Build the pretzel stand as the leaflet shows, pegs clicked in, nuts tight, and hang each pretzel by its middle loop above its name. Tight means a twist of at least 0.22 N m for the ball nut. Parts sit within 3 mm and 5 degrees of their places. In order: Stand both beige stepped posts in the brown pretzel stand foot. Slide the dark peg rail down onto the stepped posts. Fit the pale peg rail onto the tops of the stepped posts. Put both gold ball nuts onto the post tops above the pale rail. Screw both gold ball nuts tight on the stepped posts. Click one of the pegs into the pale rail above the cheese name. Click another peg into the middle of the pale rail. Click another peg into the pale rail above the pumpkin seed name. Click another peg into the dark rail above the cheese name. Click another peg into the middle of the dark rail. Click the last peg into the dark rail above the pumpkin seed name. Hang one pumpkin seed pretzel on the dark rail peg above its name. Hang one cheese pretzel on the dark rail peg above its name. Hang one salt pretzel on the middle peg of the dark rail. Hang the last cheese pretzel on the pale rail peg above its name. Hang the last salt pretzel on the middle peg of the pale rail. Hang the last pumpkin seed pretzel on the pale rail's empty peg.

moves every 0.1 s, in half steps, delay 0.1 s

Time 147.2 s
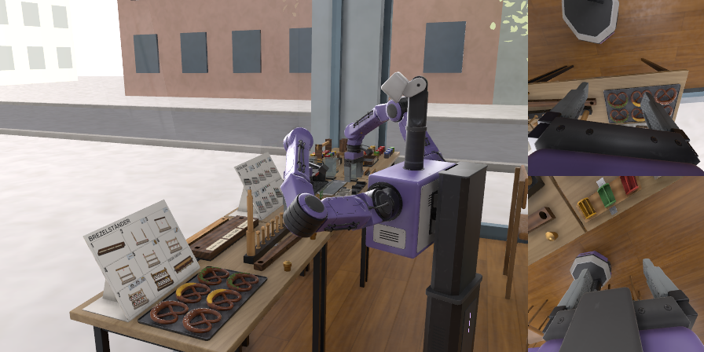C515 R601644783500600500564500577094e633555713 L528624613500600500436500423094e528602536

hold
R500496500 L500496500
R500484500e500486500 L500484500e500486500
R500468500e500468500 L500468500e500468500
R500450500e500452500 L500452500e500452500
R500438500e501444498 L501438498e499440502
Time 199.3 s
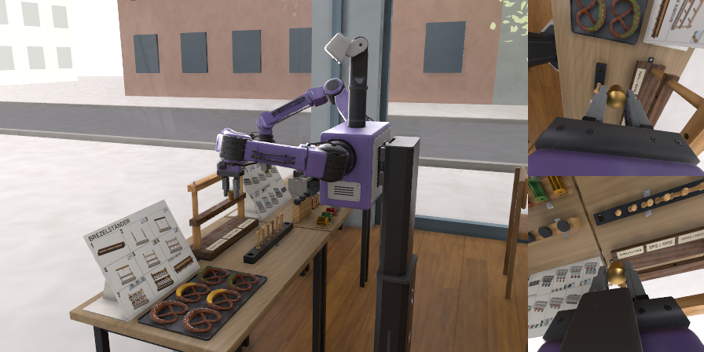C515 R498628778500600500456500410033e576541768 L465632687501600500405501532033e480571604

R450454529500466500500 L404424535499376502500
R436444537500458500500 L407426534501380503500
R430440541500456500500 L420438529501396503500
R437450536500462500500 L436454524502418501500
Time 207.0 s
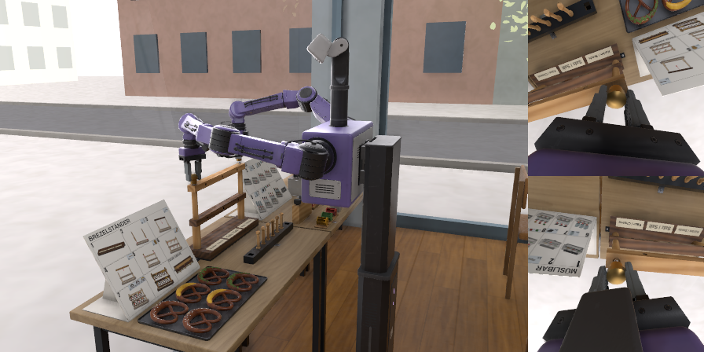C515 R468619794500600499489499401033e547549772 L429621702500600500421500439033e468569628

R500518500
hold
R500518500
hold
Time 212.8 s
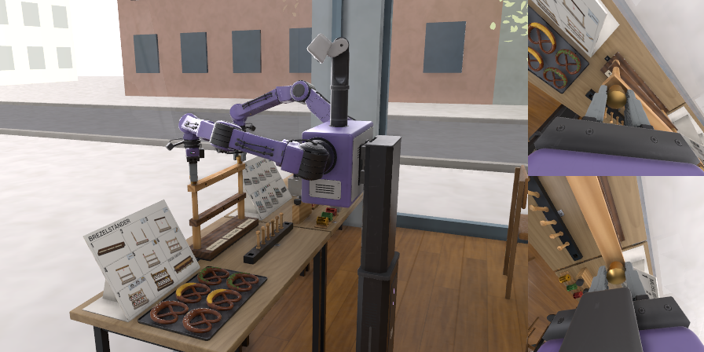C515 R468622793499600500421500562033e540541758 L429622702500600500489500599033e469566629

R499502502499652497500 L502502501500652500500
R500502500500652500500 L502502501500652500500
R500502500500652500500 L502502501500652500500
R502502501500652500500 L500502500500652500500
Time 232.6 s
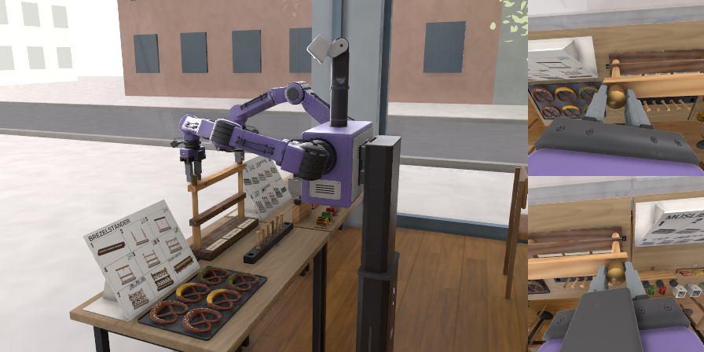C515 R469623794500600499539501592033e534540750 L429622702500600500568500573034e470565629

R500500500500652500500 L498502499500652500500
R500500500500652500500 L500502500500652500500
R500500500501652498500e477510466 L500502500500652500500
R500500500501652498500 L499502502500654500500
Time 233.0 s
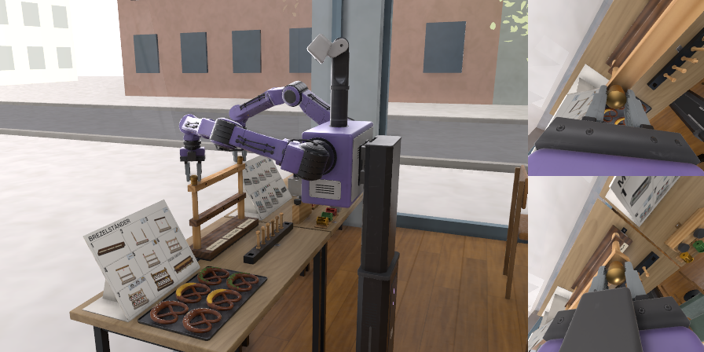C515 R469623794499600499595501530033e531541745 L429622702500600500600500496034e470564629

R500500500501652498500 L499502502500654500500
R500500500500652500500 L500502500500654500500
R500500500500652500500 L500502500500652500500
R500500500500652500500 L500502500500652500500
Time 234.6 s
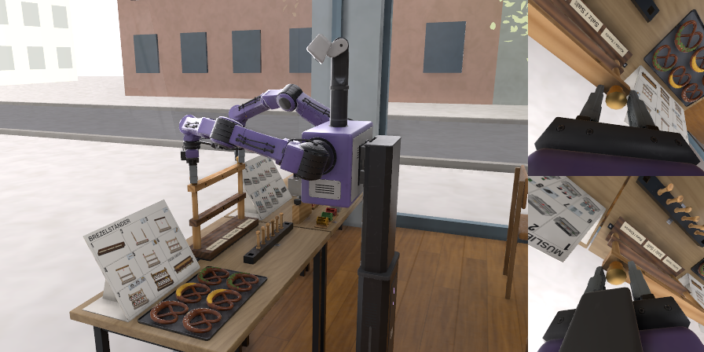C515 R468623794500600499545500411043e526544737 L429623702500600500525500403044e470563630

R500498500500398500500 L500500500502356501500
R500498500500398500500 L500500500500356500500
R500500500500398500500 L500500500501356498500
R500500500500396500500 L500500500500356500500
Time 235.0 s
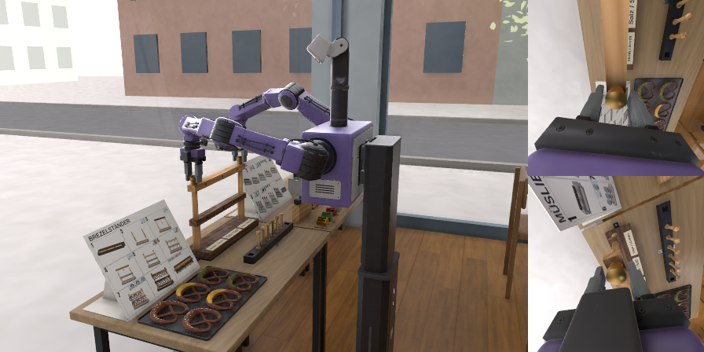C515 R468623794500600499586500450043e528543740 L429623702500600500588500452044e470564629

R500500500500396500500e508494511 L500500500500354500500
R500500500500396500500 L501500498500354500500
R501500498500398500500 L500498500500354500500
R500500500500398500500 L500500500500356500500
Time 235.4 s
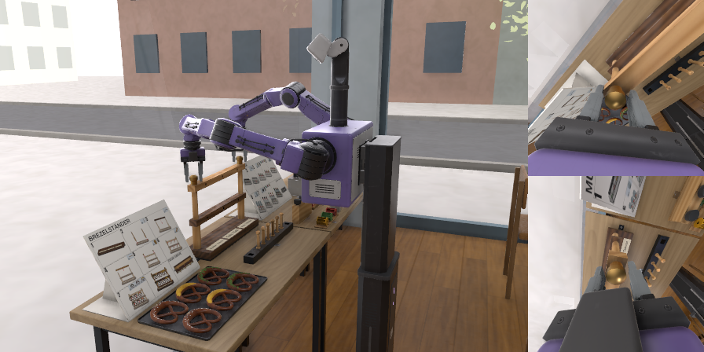C515 R468623794500600500600500506043e529542742 L429623703500600500595500531044e470564629

R500500500500398500500 L500500500500356500500
R502500501500398500500 L500500500500356500500
R502498501500398500500 L500500500500356500500
R501498498500398500500 L501498498500356500500
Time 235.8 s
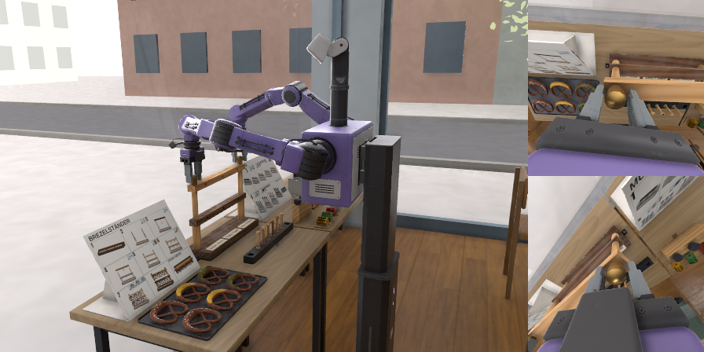C515 R468623794500600500580500560043e531541746 L429623703500600500542500591044e470565629

R499498497500398500500 L501498498500356500500
R500500500500396500500 L501498498500356500500
R500500500500396500500 L500500500500354500500
R500500500500398500500 L500500500500354500500e496512498
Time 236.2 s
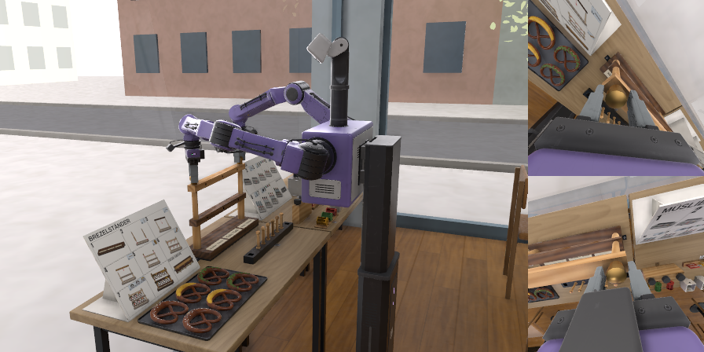C515 R468623794500600500533500594043e534540749 L429622702500600500463500593044e469565629

R500500500500398500500 L500500500500356500500
R500500500500398500500 L500500500500356500500
R500498500500402500500 L500500500500364500500
R500498500500430500500 L500500500500400500500
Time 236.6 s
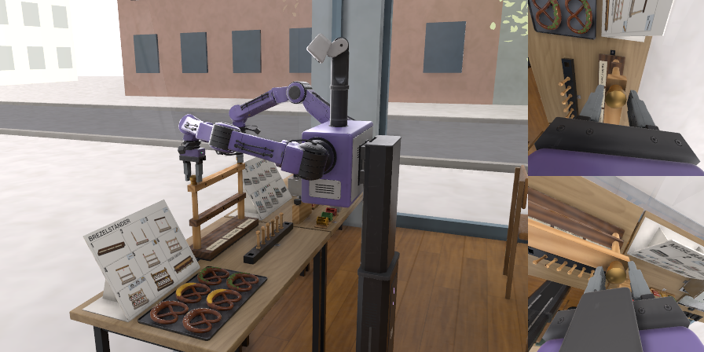C515 R468623794500600500476500597043e537540753 L429623702500600500407500537044e469567628

R500500500500462500500
hold
hold
hold
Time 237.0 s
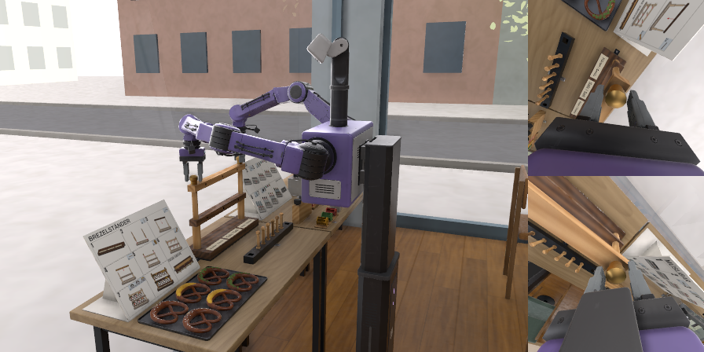C515 R468623794500600500454500589043e538541755 L429623703500600500400500504044e469568628

L500500500500500500500
R502500501500522500460 L502500501500522500460
R502500501500562500460 L502500501500562500460
R500500500500598500467 L500500500500600500467
R501500498500620500500 L500500500500622500500
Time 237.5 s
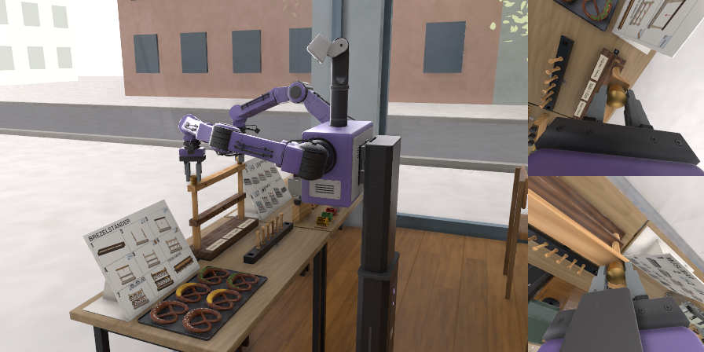C515 R468623794500600500471500596033e537540754 L429623703500600500402500522033e469567628

R501500498500628500500 L500502500500628500500
R500500500500632500500e476502463 L500502500500630500500
R500500500500632500500 L500502500500632500500
R500500500500632500500 L500502500500632500500
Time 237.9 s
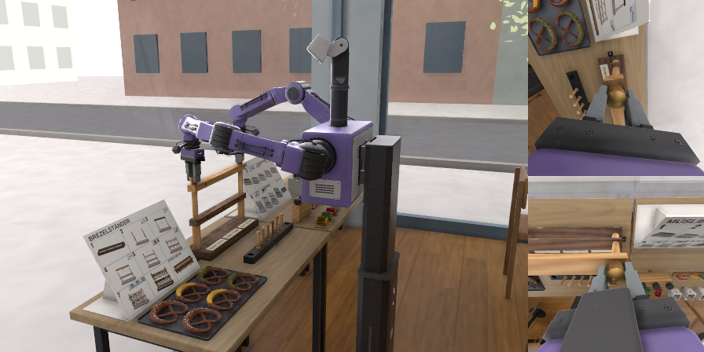C515 R469623794500600500532500595033e535540750 L429623702500600500434500575033e469567629

R498500499500630500500 L500502500500632500500
R500500500500630500500 L500502500500632500500
R500500500500630500500 L500502500500632500500
R500500500500632500500 L500502500500632500500
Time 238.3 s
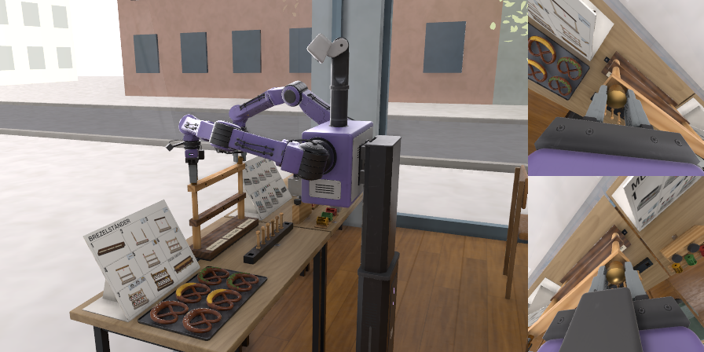C515 R469623794500600500588500548033e531541745 L429623702500600500502500600033e469566629

R500500500500632500500 L500502500502632501500
R500500500500632500500 L500502500502632501500
R500500500500624500500 L500502500502624501500
R500500500501608498500 L500502500500608500500
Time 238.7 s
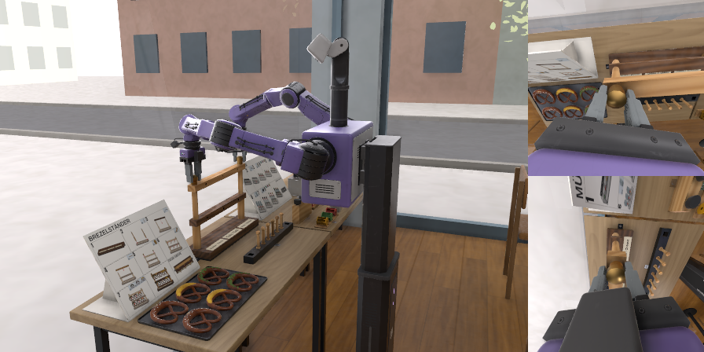C515 R469623794500600499597500476033e529542741 L429623702500600500569500572033e470565629

R500500500501596498500 L499502502500596500500
R500500500501588498500 L499502502500588500500
R500500500500584500500 L500502500500586500500
R500500500500584500500e489510486 L502502501502584501500
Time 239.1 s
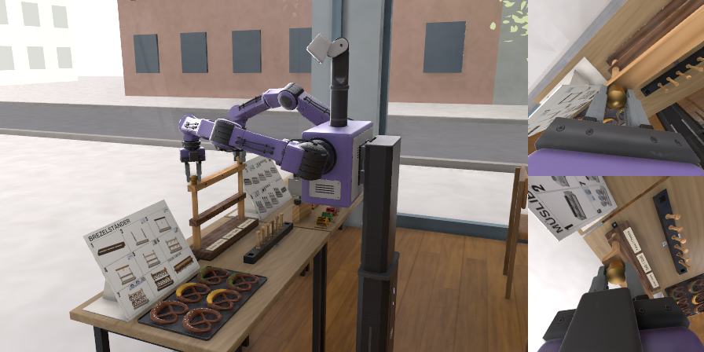C515 R468623794500600500567500426033e527543739 L429623702500600500598500522033e470564629

R500500500500584500500 L502502501500584500500
R500500500500584500500 L499502502500586500500
R500500500500572500500 L499502502500572500500
L500500500500548500500
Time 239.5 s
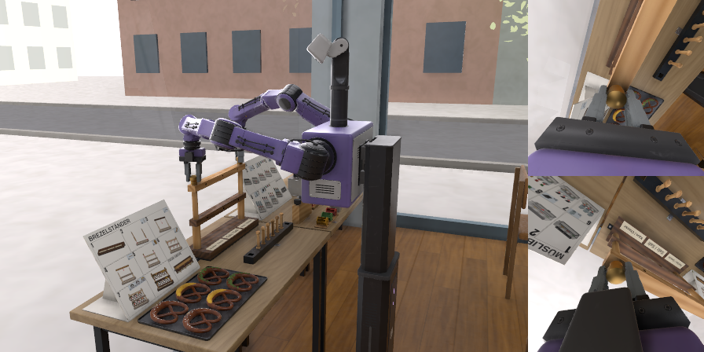C515 R468623794500600500527500404033e526545737 L429623702500600500597500476034e470564629

R500500500500524500500 L500500500
hold
hold
hold
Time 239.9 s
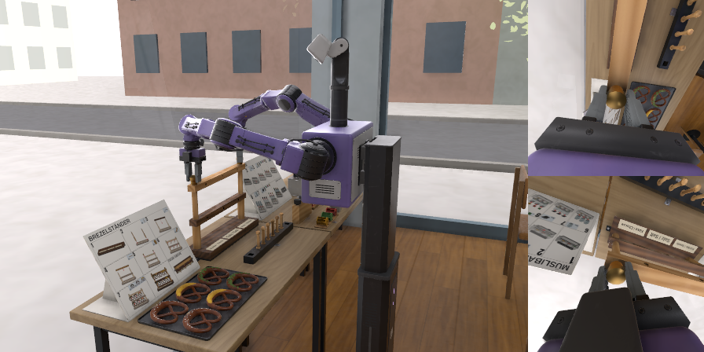C515 R468623794500600500508500400033e525545736 L429623703500600500591500457033e470564629

R500500500500520500500 L500500500500514500500
R500500500500534500500 L500500500502522501500
R500500500500534500500 L500500500502522501500
L500500500500516500500
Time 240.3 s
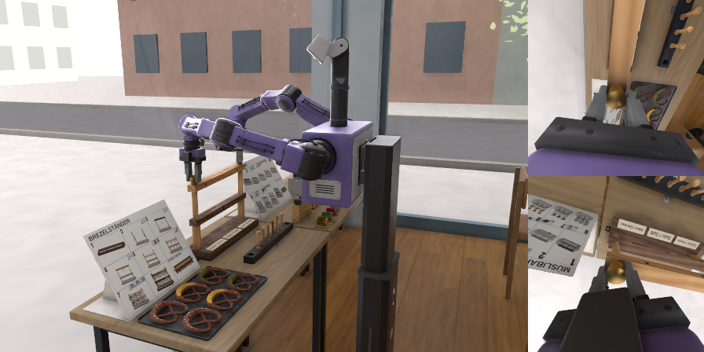C515 R468623794500600500500500400033e525545736 L429623703500600500589500454033e470564629

hold
hold
hold
hold
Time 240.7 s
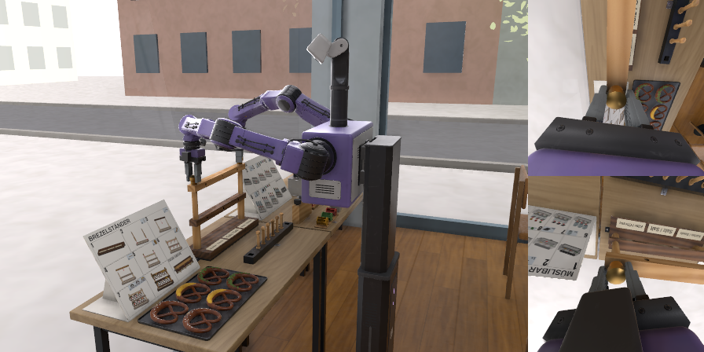C515 R468623794500600500492500400033e525545736 L429623703500600500586500448033e470564629

R502500501500502500513
hold
hold
R500500500500502500500
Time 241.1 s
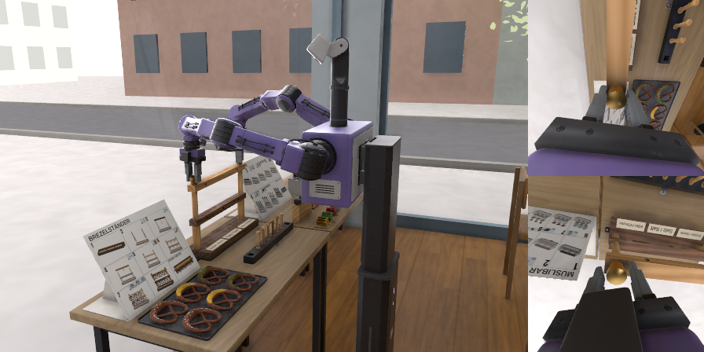C515 R468623794500600500492500400046e525545736 L429623703500600500586500448033e470564630

R501486498
R501462498
R503440499500498500500
R509428500497494501500
R526444502494482504500
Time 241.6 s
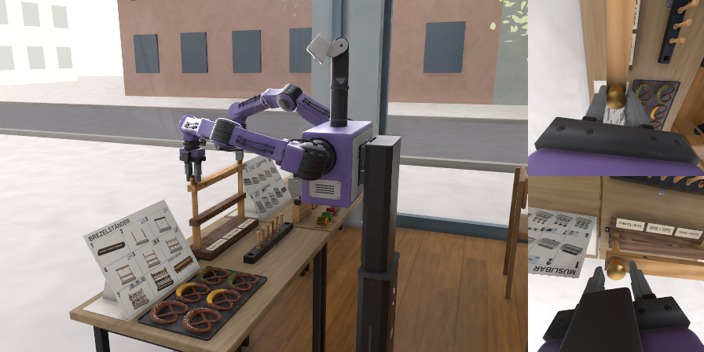C515 R469619794500600500491500400046e526544736 L429623703500600500586500448033e470564630

R550474503487464504500e529462505
R573518497483444507500
R589560487481426511500
R591590470485414512494
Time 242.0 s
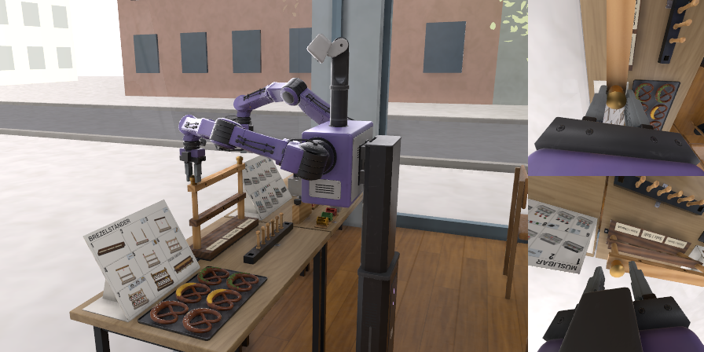C515 R475613794498600494508494400046e531538737 L429623703500600500585500448033e470564630

R584608453491406513500
R576616438495404513500
R570620428498404513500
R570618423499404511500e504498500
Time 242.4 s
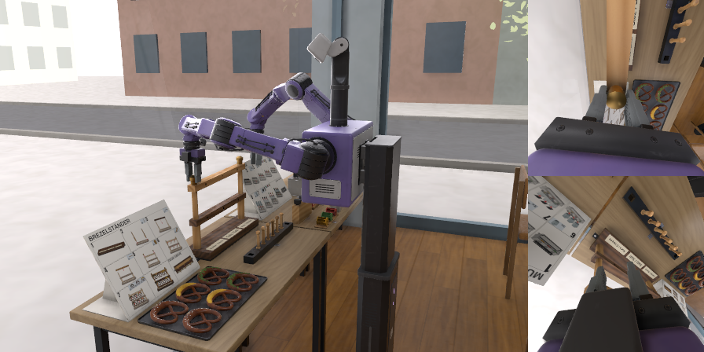C515 R489629788496599485555490417040e535533737 L429623703500600500585500448033e470564629

R573616422502406505500
R577612422507408504500
R582608422514412503500
R582608425518416505500
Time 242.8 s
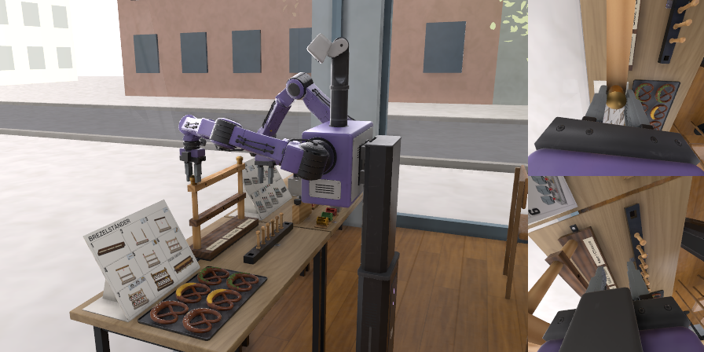C515 R501648775499599485590494456040e535533737 L429623703500600500585500448033e470564629

R580606430522422505500
R565598443520436505500
R545584460516454504500
R524560479510472503500
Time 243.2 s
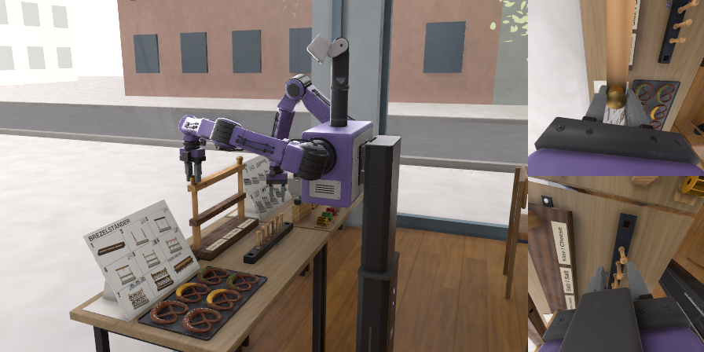C515 R514666763501600496600499499040e534534738 L429623703500600500585500448033e470564630

hold
R504514497
hold
hold
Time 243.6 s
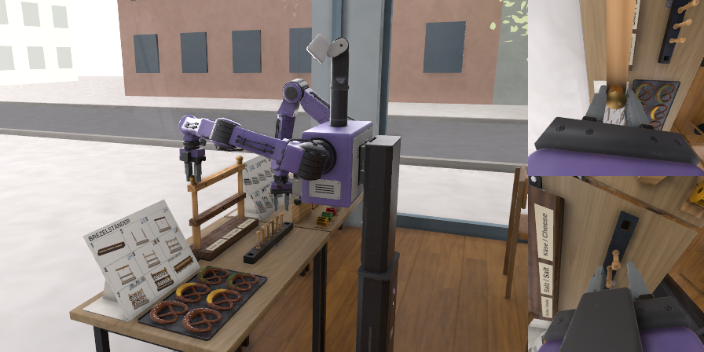C515 R517673761500600500599500512040e532538742 L429623703500600500585500448033e470564629

hold
R498520499
R499538497
R499552497
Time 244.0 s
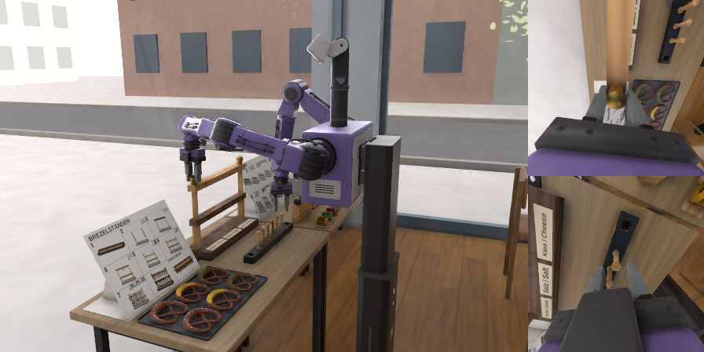C515 R517676760500600500599500512040e531540743 L429623703500600500585500448033e470564630

R498548499 L500500500
R500534500
hold
hold
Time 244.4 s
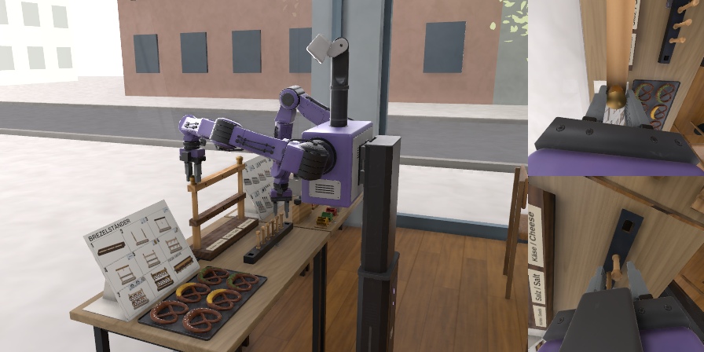C515 R517682760500600500599500511040e529545746 L429623703500600500585500448033e470564629

hold
hold
R500500500500500500460
hold
hold
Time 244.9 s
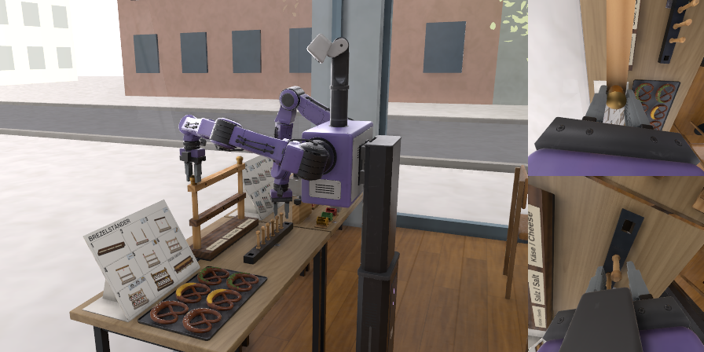C515 R517683760500600500599500511035e529546746 L429623703500600500585500448033e470564629

hold
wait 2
R500476500
R497450501497500501500
R487420509491496504500
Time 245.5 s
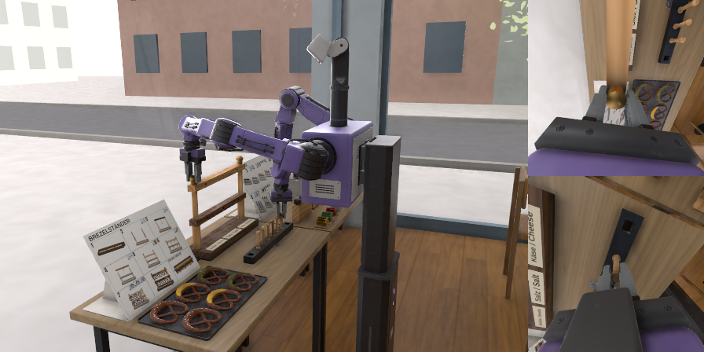C515 R517682760500600500599500511017e529545746 L429623703500600500585500448033e470564629

R475402519482488509500
R453396537467474521500
R438398552455460536500
R438410561452452552500
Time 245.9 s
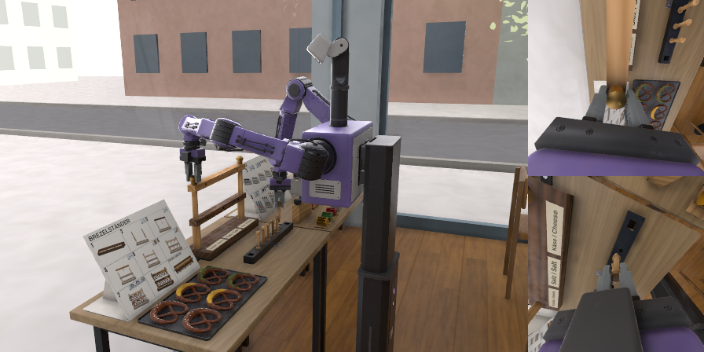C515 R513668763495600492598506517017e538535747 L429623702500600500585500448033e470564630

R449422562454448564500
R464436554460450574500e664560645
R475446546468452582500e661584626
R478458538477456587500e650608607
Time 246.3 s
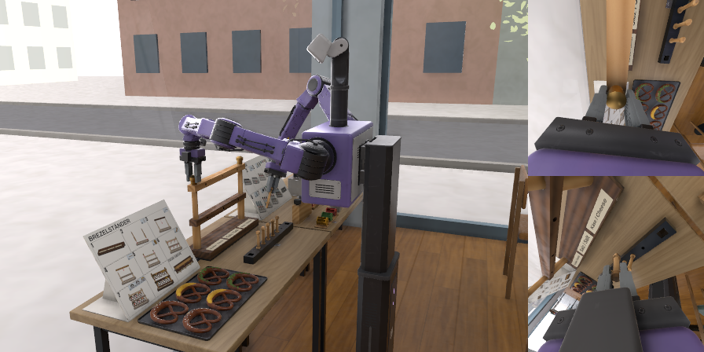C515 R504654772471588462583543536017e563537771 L429623703500600500585500448033e470564629

R478470534482460589500e635628588
R478482527487464592500
R476492521492468592500
R473496518502478595500
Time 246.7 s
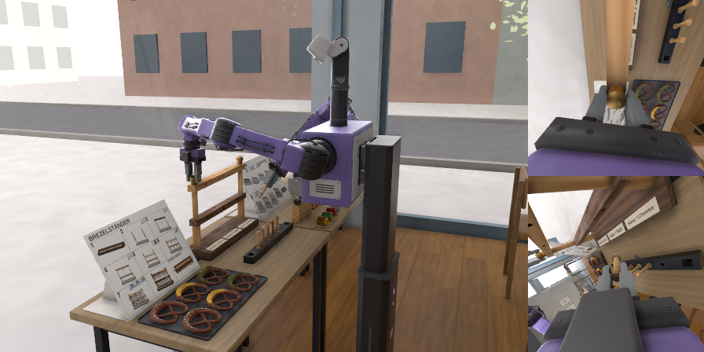C515 R500648778446561442541580545017e585556787 L429623702500600500585500448033e470564629

R470496514511490595500
R469488504523514588500
R467480490533536577500
R470468476540560558500
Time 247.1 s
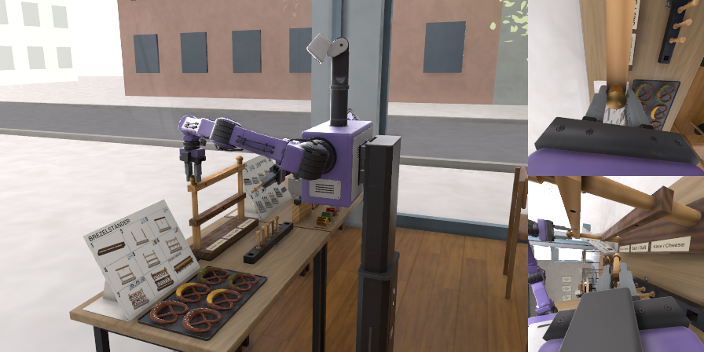C515 R495647780427529438491586550017e595577791 L429623703500600500585500448033e470564629

R476458468540574540500
R481452466537576525500
R486452466531572518500
R488458467527562513500
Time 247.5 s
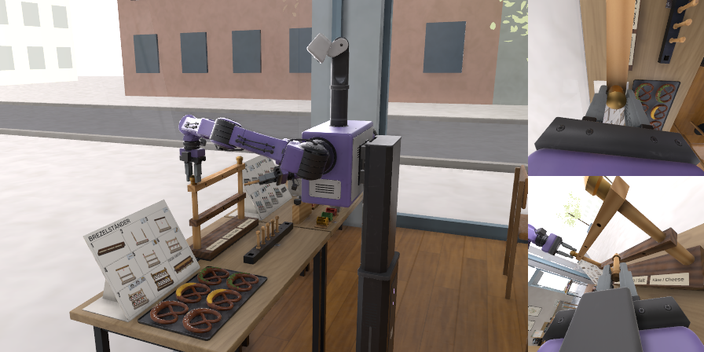C515 R491642777404515474491570571017e618596783 L429623703500600500585500448033e470564629

R488464471521550511500
R488468476516540508500
R490474484513534506500
R491478487511532505500e479596395
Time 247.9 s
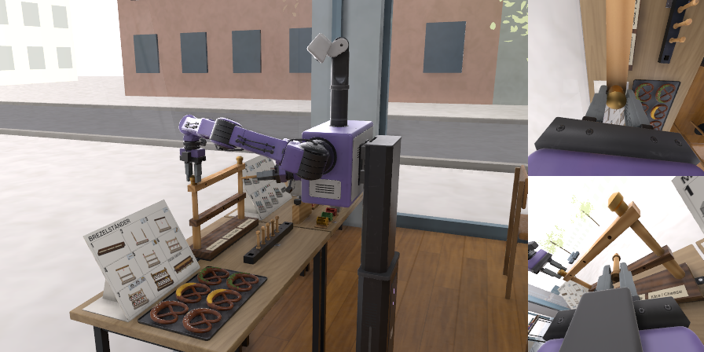C515 R489636772401509507511559580017e627625762 L429623702500600500585500448033e470564630

R492480489511532505500e478564428
R488478492513534506500e473540464
R481474497516536508500e462530492
R478474500515534510500e458524503
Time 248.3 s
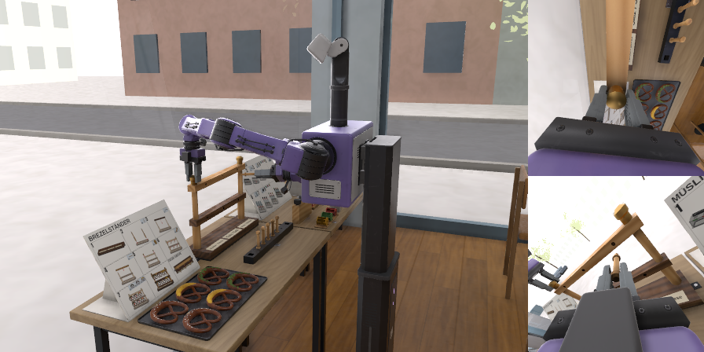C515 R487632770403506525524554580017e624637748 L429623702500600500585500448033e470564630

R484478501e468518506
Re484508505
hold
hold
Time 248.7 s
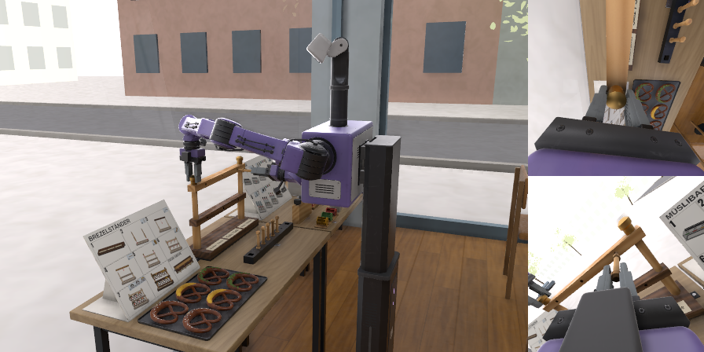C515 R484629770408500540534551579017e618641749 L429623703500600500585500448033e470564630

R500500500
hold
R497502501502498501500
R492502503501498503500e496498507
R484502505501498503500e487496516
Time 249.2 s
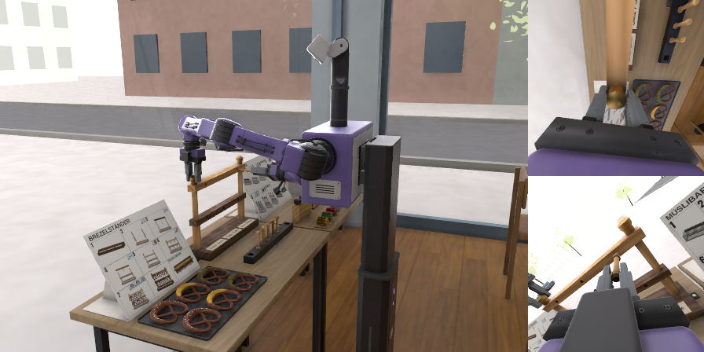C515 R484629770408499539533550580017e618641749 L429623702500600500585500448033e470564629

R477500511501498503500e478494529
R471500512e471492539
R468500515e467488548
R463500515e464484554
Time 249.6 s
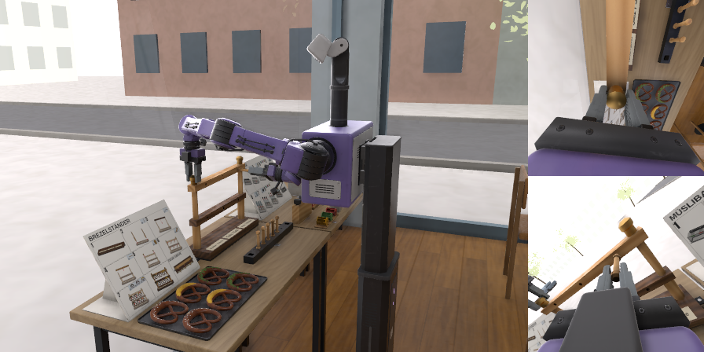C515 R481629772408498538532551580017e615640752 L429623703500600500585500448033e470564629

R461498516e460482554
R468498515e468484542
R479498510e480488526
R499500502e497486519
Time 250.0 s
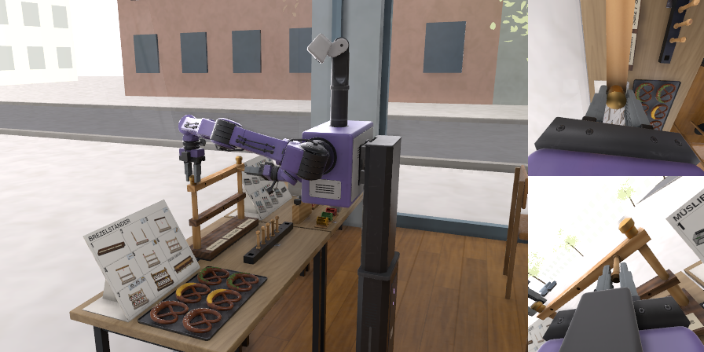C515 R477629774408498538532551580017e611637760 L428623703500600500585500448033e470564630

R509500496e508480520 L505500498
R512500495e511480519
R509500496 L503500499500500500500
hold
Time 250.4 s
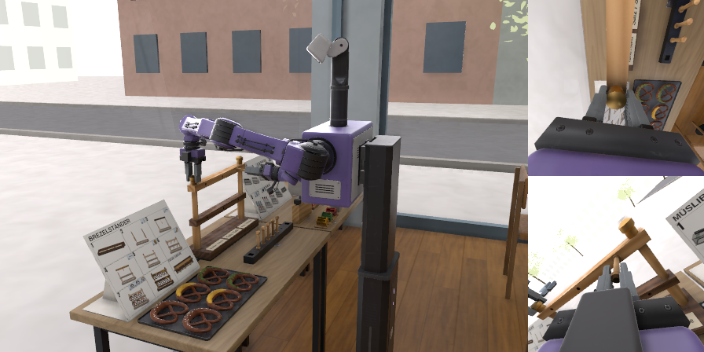C515 R477629773408498539532551580017e611635763 L429623703499600500585501447033e470564629

hold
R506500496 L500500500
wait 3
R500500500
hold
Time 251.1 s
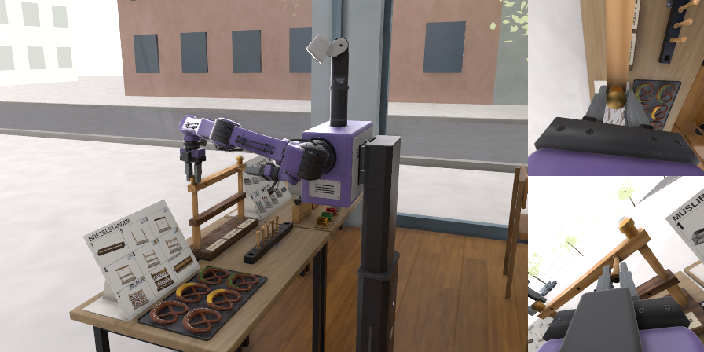C515 R477629773408498538532550580017e611634764 L429623702500600500585500447033e470564629

hold
hold
R500500500
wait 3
R502500501500500500517
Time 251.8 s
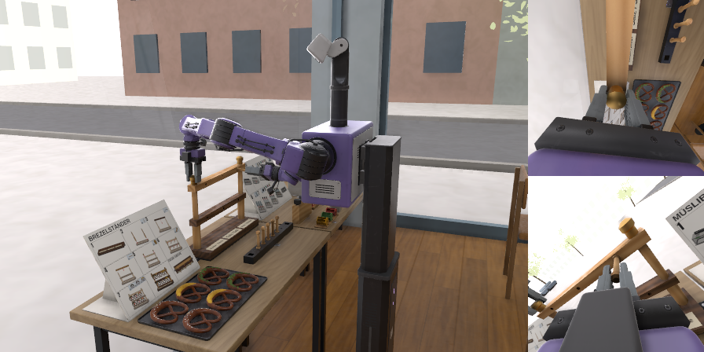C515 R477629773408498538532550580017e611634764 L429623702500600500585500448033e470564629

hold
hold
hold
R504500497
R526500488
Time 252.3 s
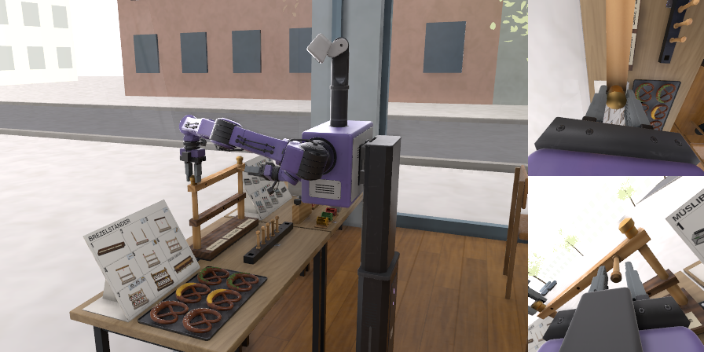C515 R478629773408498538532550580034e611634764 L429623702500600500585500448033e470564629

R554502478
R573508472500498496500
R573520474502494487500e575448497
R552548490507482468500e549406549
